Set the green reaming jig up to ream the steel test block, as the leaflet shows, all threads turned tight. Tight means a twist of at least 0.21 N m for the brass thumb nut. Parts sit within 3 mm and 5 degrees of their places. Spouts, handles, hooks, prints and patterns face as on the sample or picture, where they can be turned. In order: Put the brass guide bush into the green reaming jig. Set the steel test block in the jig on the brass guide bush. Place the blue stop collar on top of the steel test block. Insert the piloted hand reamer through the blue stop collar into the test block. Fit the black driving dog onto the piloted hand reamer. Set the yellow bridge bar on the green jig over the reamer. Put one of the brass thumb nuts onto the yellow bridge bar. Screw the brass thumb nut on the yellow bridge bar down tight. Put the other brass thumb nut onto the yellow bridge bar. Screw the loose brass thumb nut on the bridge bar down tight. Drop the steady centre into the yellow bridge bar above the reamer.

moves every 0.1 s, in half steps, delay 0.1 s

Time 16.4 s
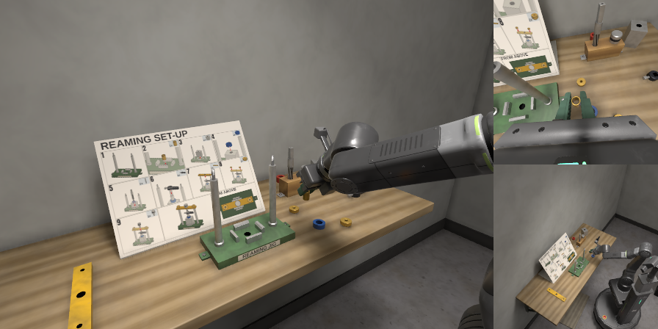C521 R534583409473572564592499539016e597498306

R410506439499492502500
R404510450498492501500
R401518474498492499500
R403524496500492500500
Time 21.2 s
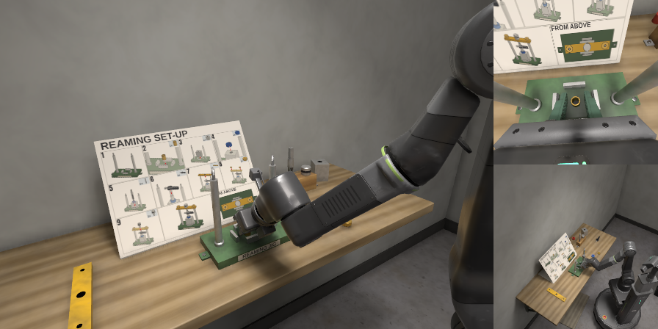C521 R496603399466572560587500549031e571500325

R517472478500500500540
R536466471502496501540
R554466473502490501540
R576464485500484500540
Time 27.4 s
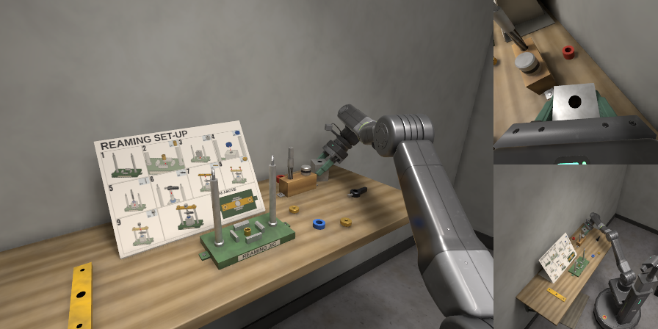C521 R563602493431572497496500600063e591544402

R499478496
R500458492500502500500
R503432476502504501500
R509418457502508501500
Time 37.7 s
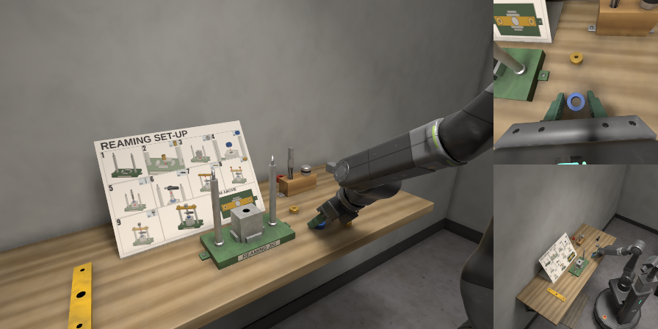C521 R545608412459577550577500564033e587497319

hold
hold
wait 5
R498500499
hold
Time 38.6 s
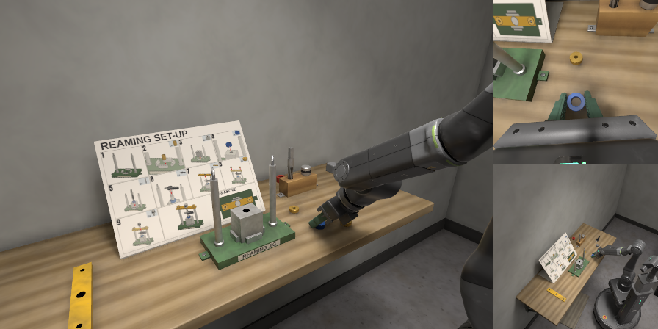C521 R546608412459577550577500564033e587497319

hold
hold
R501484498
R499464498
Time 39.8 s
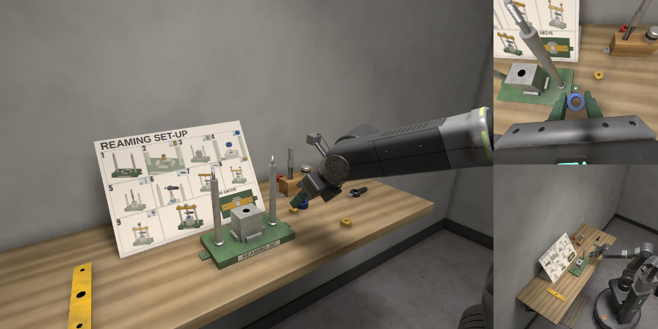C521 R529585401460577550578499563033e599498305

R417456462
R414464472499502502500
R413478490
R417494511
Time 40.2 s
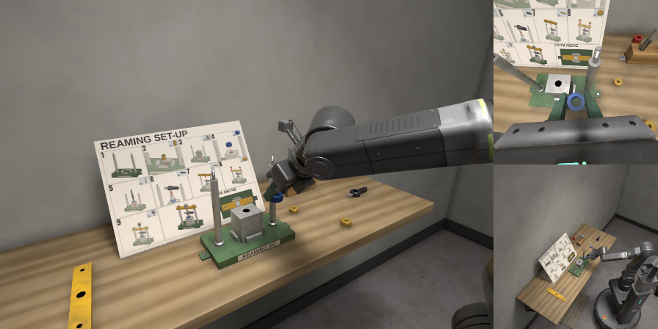C521 R511575393461577551579500561033e599498308

R434510526
R456522528
R479530521502500501500
R493530508
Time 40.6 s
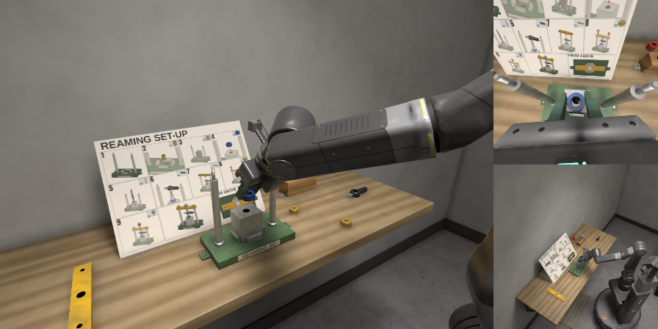C521 R496577397461577551579500561033e586497315

R502518501
R502506499
hold
hold
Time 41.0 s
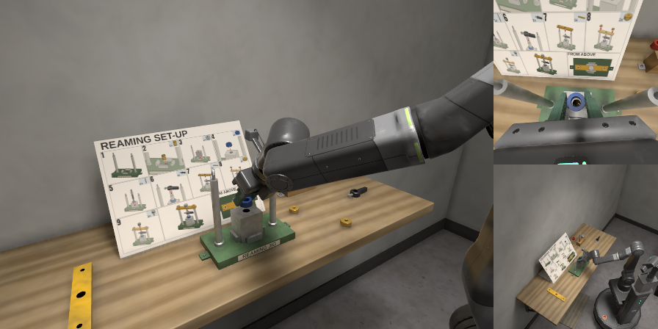C521 R495581398461576551579500561033e583497317

hold
hold
hold
R504498501
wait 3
R502508499
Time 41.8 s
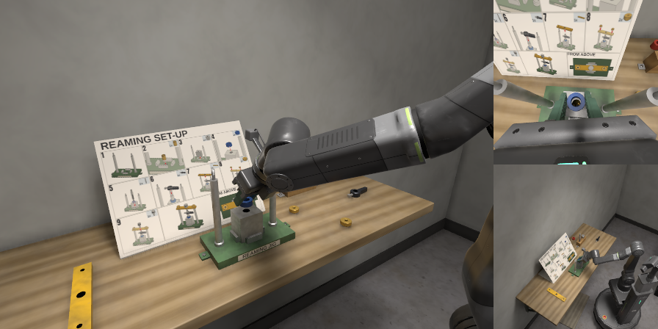C521 R495581399461576551579500561033e583497317

R502518499500502500500
R500522500
R500518500
hold
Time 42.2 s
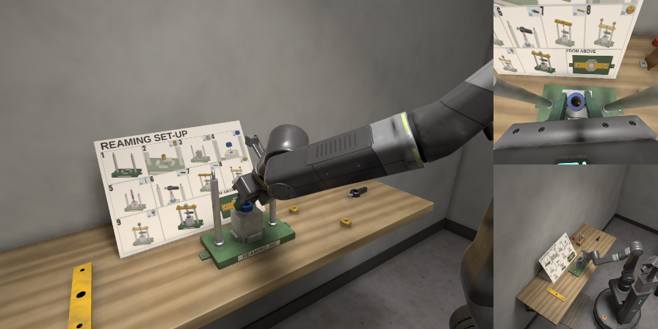C521 R495585398462576552580500560033e582498318

hold
R502500499
hold
hold
hold
R502498501500500500515
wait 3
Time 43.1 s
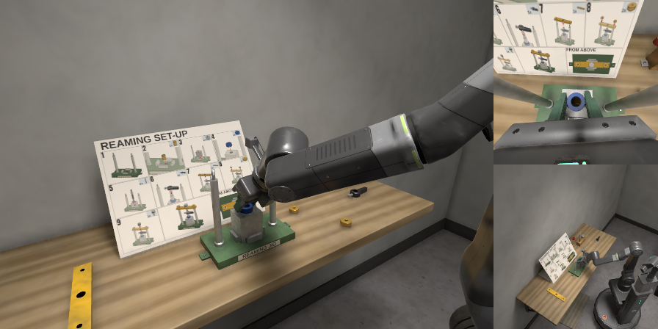C521 R495585398461576552580500560033e581498318

hold
hold
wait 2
R509486492
R518474480500500500489
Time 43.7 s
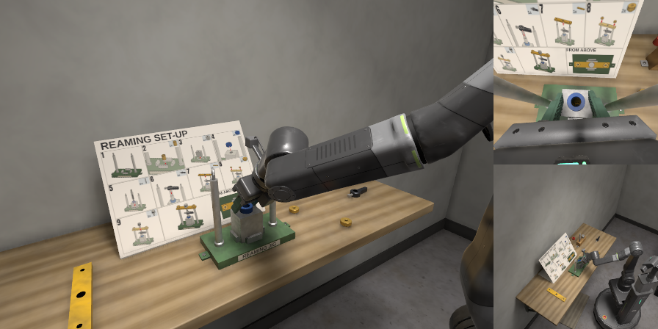C521 R495585398462576552580499560048e581498318

R536464471
R556460467499502502500
R572454468499504502500
R581450474502504501500
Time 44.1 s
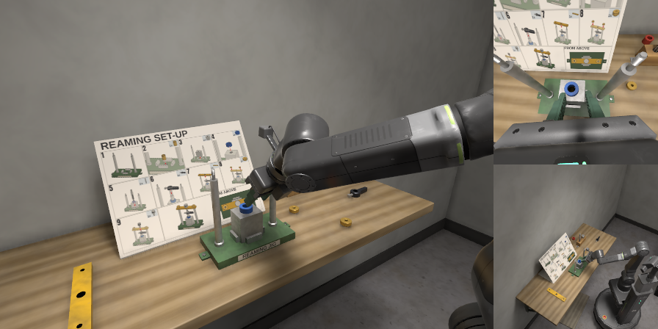C521 R504577392461576552580500560037e592497312

R583448496502504501500
R580446520500504500500
R565448549500504500500
R551454572502504501500
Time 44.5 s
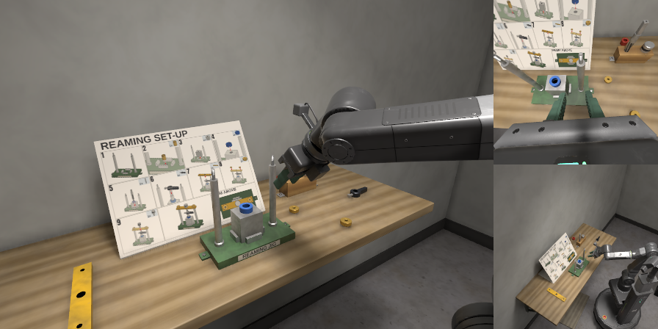C521 R522565393462575554582500558037e609500302

R538464589502506501500
R527470598502506501500
R519476602502506501500
R517480603502506501500
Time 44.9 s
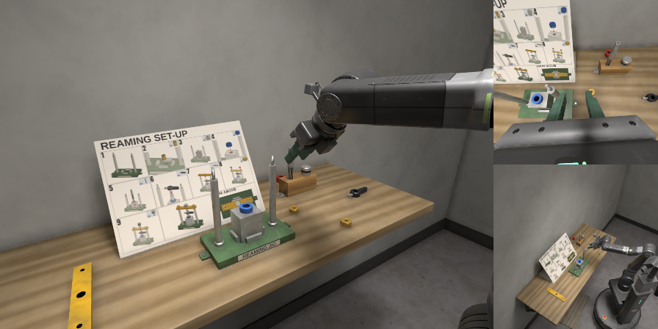C521 R529558412463574556584501555037e601498302

R517484603504504501500
R517488603504504501500
R517492603502506501500
R517496603502506501500
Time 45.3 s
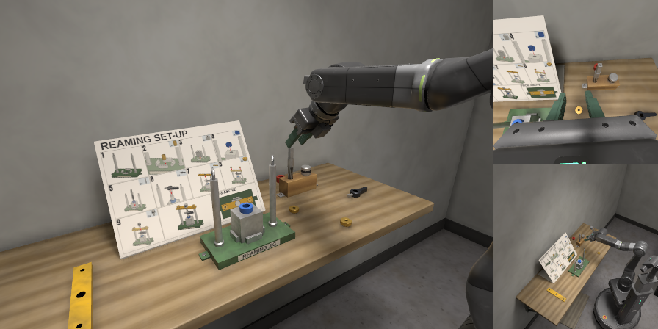C521 R533555434464573558585500552037e589497314

R516500601504504501500
R515506594504504501500
R512512579
R507516559502502501500
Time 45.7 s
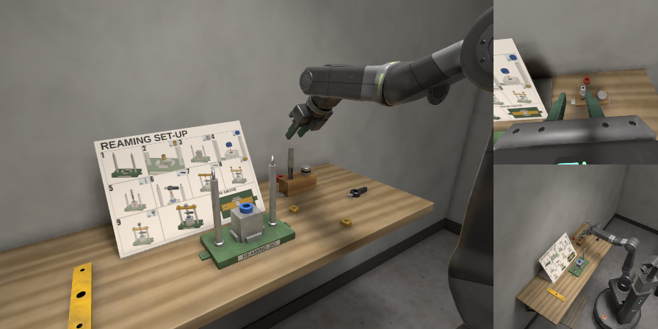C521 R536556456466572560587500549037e581499330

R502524534502502501500
R500528515
R499518504
hold
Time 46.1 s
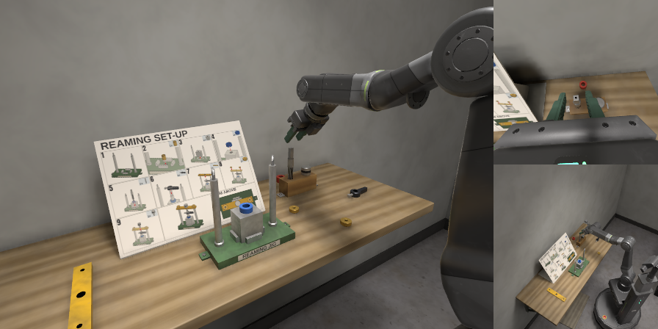C521 R536561463466572560587500549037e578501339

hold
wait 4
R501498496
hold
hold
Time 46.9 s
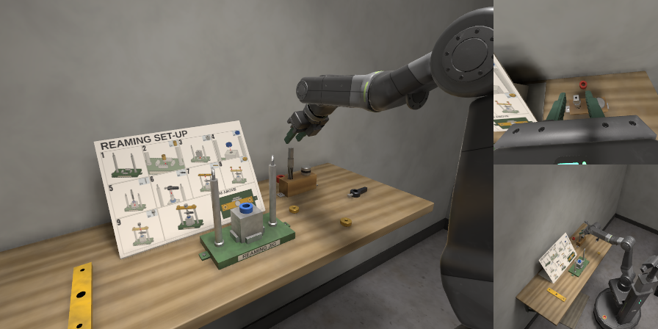C521 R536561463466572561587500549037e578501339

hold
R499516504
R496534507
R493548510
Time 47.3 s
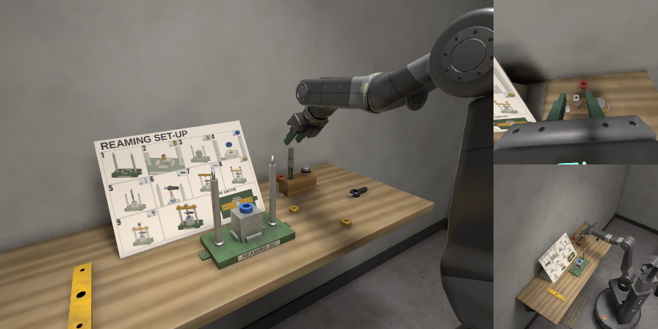C521 R535564463466572561587500549037e578501339

R493552510
R495544509
R499528504
R500512500
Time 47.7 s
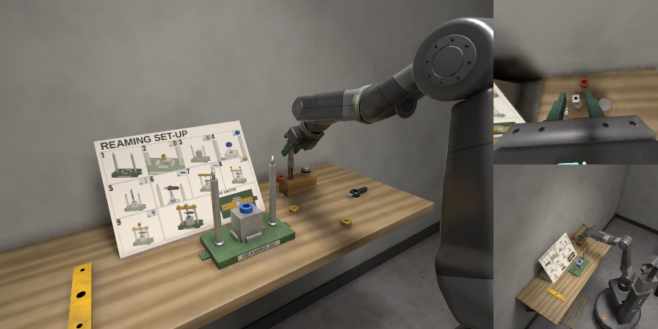C521 R534574466466572561587500549037e576503344

hold
R501498498
R502498499500500500463
hold
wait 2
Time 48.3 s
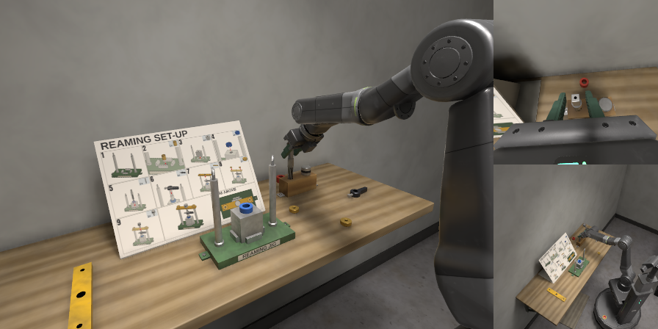C521 R534575466466572561587500549037e575503345

hold
hold
hold
hold
R501480498
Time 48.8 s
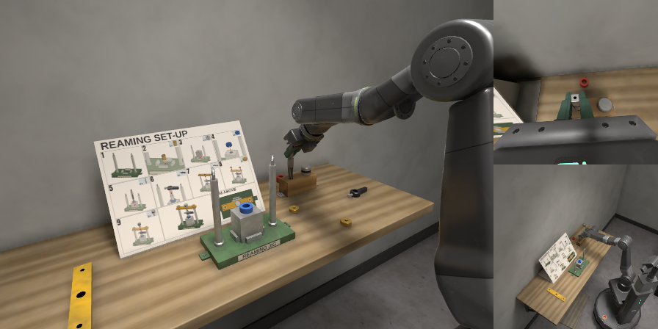C521 R534575466466572561587500549013e575503345

R501460498
R501444498
R503440497
R501440496
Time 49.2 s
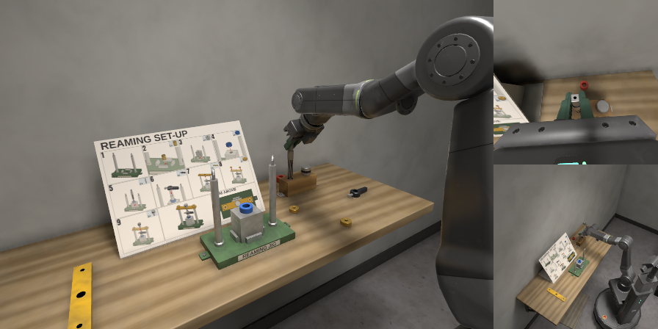C521 R534567466466572560587500549013e576502343

R500442494
R490446478
R479450458
R467450438
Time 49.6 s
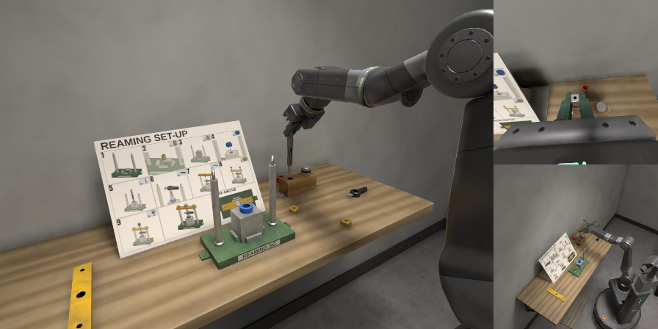C521 R532555463466572561587500549013e577501340

R460444425
R458444418
R456450418
R454456417
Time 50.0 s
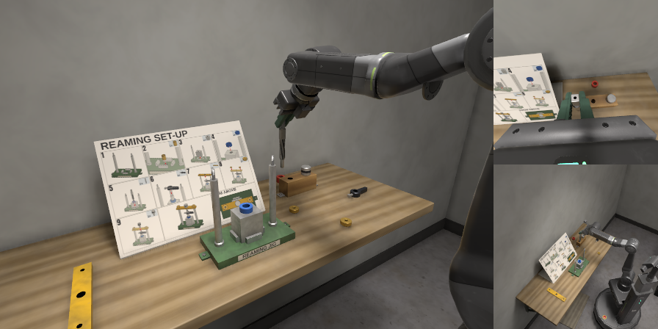C521 R523544447467572561587500548013e580499328

R453462415
R454474411
R452484408
R450496410
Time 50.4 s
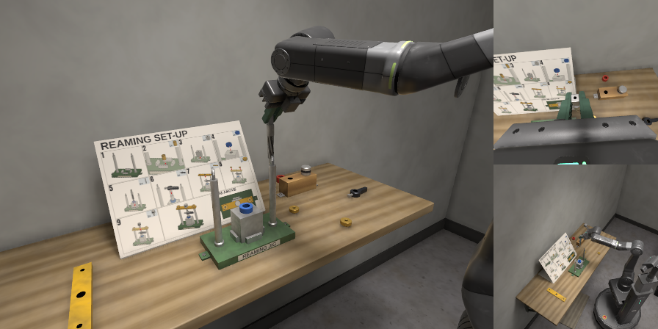C521 R512537428467572561588500548013e585497318

R450506410
R452514410
R455520415
R461522430
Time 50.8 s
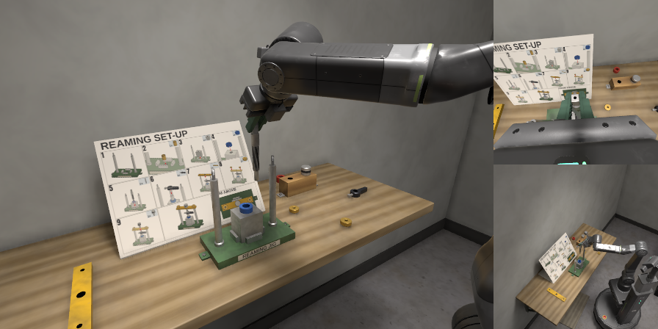C521 R501539408467572561588500548013e590497313

R470524447
R484528470
R495530488
R501520496
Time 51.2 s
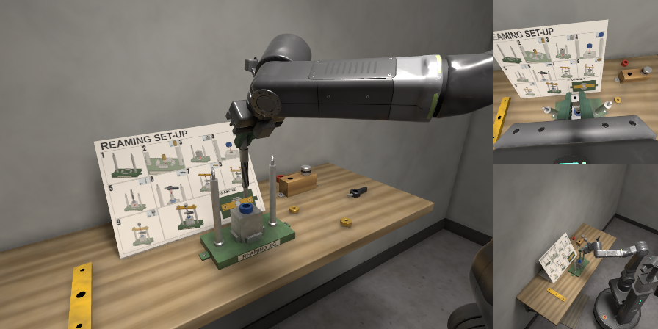C521 R496545399466572561587500549013e592497313

R502506499
hold
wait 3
R504498501
R503500503
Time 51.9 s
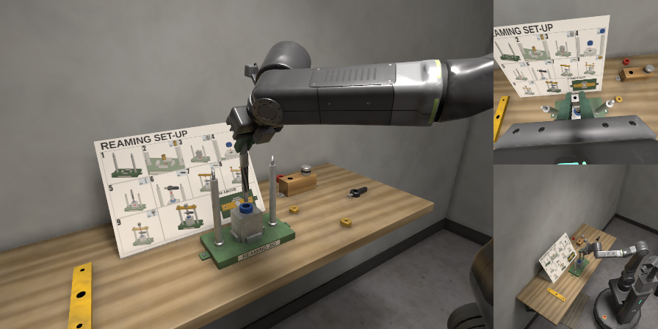C521 R496547398466572561587500549013e592497313

hold
hold
hold
R502516499
R501534496500498500500
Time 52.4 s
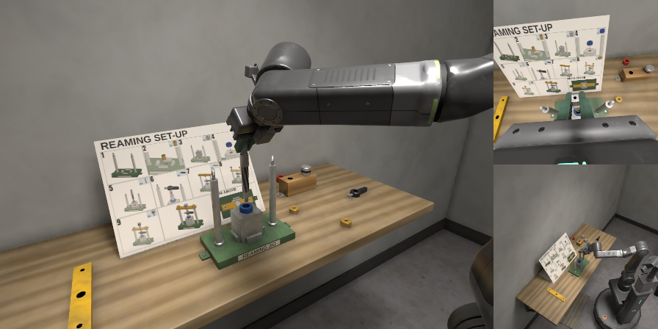C521 R496547399466572561587500549013e591497313

R501544498
R502548499
R502550501
R502548499
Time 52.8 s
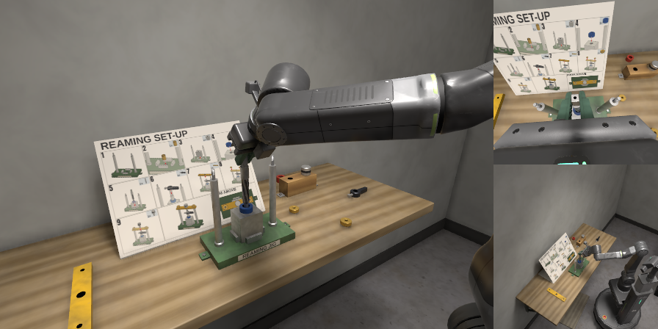C521 R496556398466572560587500549013e590497313

R502542499
R502536499
R502528501
R502522501
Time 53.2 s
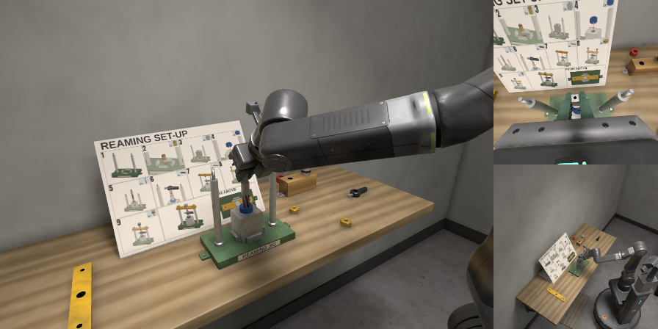C521 R496566398466572560587500549013e588497314

R502518501
R502520499
R502520499
R502516499
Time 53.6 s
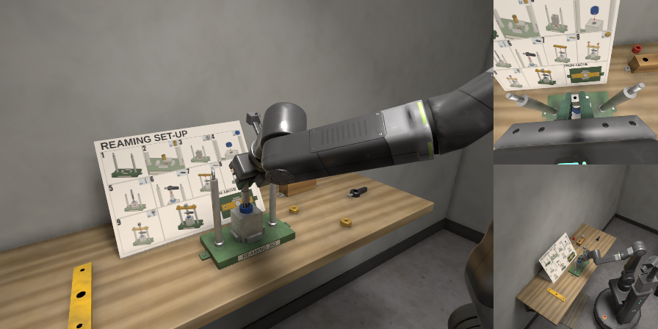C521 R495571398466572560587500549013e586497315

R502510499
hold
hold
R502502501
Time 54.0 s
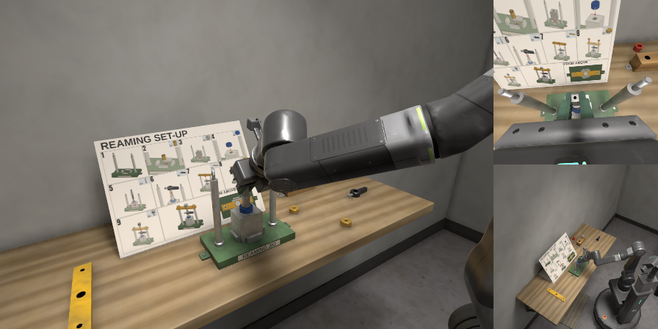C521 R496574398466572561587500549013e586497315

hold
R502500501
R502500501498500499514
R502498501
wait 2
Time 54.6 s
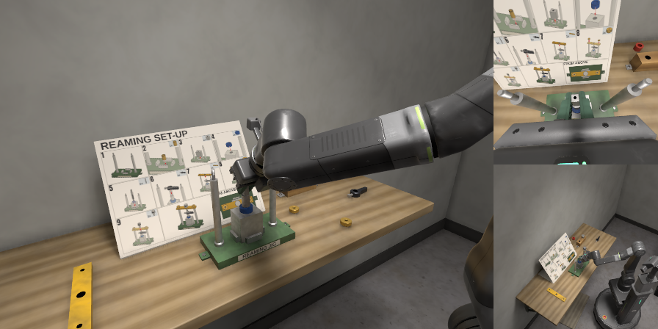C521 R496574399466572560587500550013e586497315

hold
hold
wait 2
R508486488
R518472476500502500527
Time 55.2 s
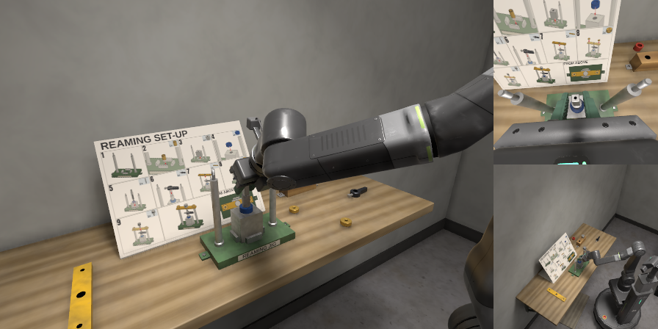C521 R496573398466572560587500550027e586497315

R534464464498508499500
R549466461494514498500
R573474474489522495500
R591486496487528494500
